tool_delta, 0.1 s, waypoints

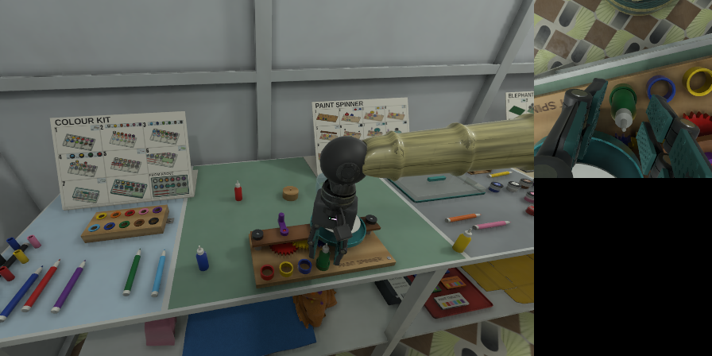R 137 427 362, -1 100 0, -94 -1 34, 43. Base. Camera 1305, 0 54 84, 100 0 0

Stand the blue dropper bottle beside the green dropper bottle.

R503512462500501500500 B501500500
